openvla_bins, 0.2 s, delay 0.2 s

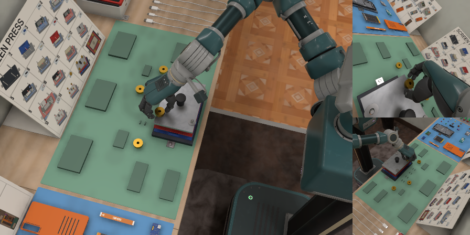R -50 -19 1115, -3 49 87, -95 25 -17, 33, tips 15 23 124, 24 71 125, 7 71 125, -10 40 66, -21 39 59. Base. Camera 1051, 2 -49 -87

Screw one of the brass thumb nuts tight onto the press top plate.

128 128 128 128 130 130 67 128 128 128 128 127 128 128 127 128 128 128 128 128 128 128 128 128 128
